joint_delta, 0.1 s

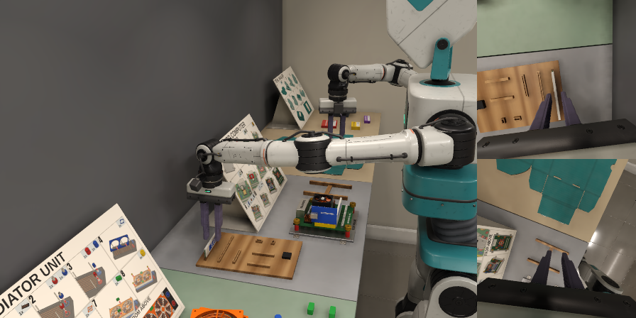R joints 96 71 -87 122 -83 97 128, 370 -310 168, 0 0 -100, -97 -23 0, 26. L joints 86 17 -99 35 96 -79 -70, 649 246 50, 3 0 -100, 100 5 3, 24. Torso joints 402. Base. Camera 190 1304 722, 31 -88 -36, -95 -32 -3

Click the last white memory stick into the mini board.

R500500500500500500500499 L490497502494497508497500 B500500500
